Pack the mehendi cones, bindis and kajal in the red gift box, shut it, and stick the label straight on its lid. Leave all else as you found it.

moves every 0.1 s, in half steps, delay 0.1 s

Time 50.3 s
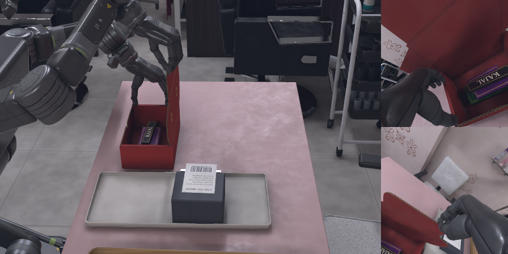C533 R480656568508600500600492494000t514542623i522551626m504549622r488551622l473553609e421639503 L464706609500600499400500500079t514500624i521406625m504407625r488406622l472405607e434677687

R480522500t501509498i499495498m500501502 Lt501499500
R480526500t502510498i499494498
R478530500t502511497i499493498 Li501501501
R473534501t502512496i499492497m500500502
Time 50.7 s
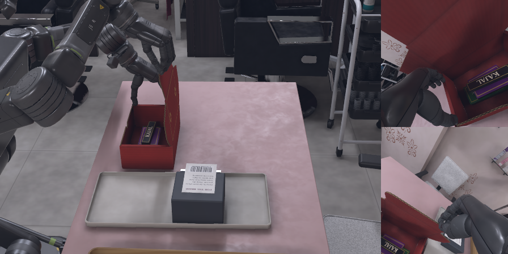C533 R475657568508600500599492494000t514543624i521551626m504548622r488551622l473553609e421639501 L464706609500600499400500500079t514500624i521406625m504407625r488406622l472405607e434677687

R471538501
R473544501t502509497m500502503r500496500l500496500e497508485 Li501502501
R473544501t501506498i500495498
R473544501 Lt502500500i501502500
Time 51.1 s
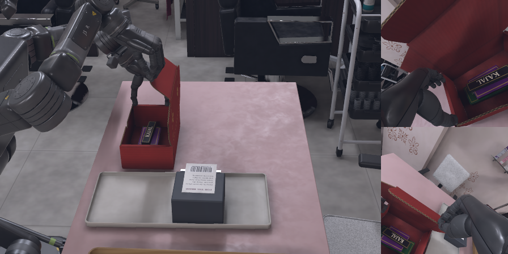C533 R469662569508600500600492494000t515543624i521549625m504548623r488549622l473551609e420641498 L464705609500600499400500500079t514500624i521407626m504407625r488406622l472405607e434677687

R477546502 Lt502499500
R486548501i499497499m500502501r500503500l500502500
R492548500t501508498i499496499l500504500
R498546500t502509497i499495498 Lt502498501
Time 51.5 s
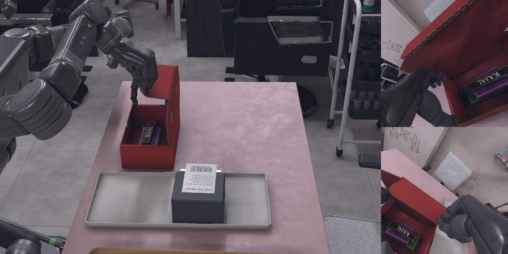C533 R465671569508600500600492494000t514542624i521550625m504550624r488549622l473550609e420643496 L465706609500600499400500500079t515501624i521407625m504407625r488406622l472405607e434677687

R502540498t502510497m500499500
R504528499
Rt502512495i499493497m500498499 Lt502497501
hold
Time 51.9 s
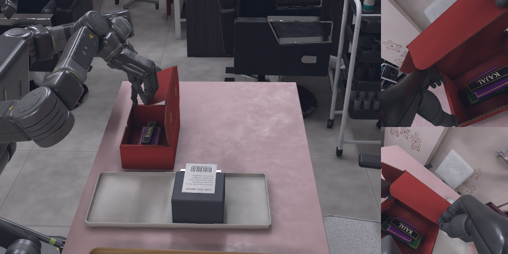C533 R465678569507600500600493494000t514543624i521550625m504550625r488550622l473553609e421647494 L465706610500600499400500500079t515501624i521407625m504407625r488406622l472405607e434677687

Rt503513495i499492497
Rt503515494i499491496m500497499
R503492494502502500500t503510496i499496498m500502500r499504501l498504501
R505478487506502501500t501488501i501515502m500514502r499517502l496515503 Lt502496501
R508466477510502502500t501465502i503536502m499532503r499535501l498533501 Li500501501
